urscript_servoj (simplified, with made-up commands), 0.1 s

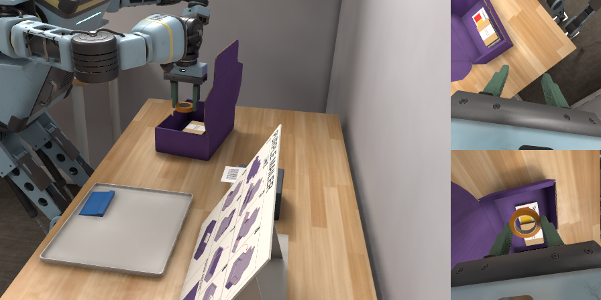R joints 119 33 -89 103 90 -92 -12, 495 -128 136, 0 -1 -100, -99 13 0, 49. L joints 112 61 -69 118 -69 85 -84, 428 211 216, -6 -42 -90, -63 72 -30, 60. Torso joints 383. Base. Camera 815 -1403 656, -14 88 -45, 98 18 4
right: servoj([2.0802, 0.5720, -1.5501, 1.8044, 1.5784, -1.5971, -0.2099])
right: rq_move(140)
left: servoj([1.9548, 1.0724, -1.2039, 2.0636, -1.2107, 1.4886, -1.4588])
left: rq_move(115)
set_torso([0.383])
set_base([0.000, 0.000, 0.0000])

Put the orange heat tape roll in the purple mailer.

right: servoj([2.0446, 0.5113, -1.5675, 1.7646, 1.5392, -1.5639, -0.1885])
right: rq_move(152)
left: servoj([1.9534, 1.0719, -1.2047, 2.0636, -1.2115, 1.4871, -1.4586])
set_base([0.000, 0.000, 0.0002])
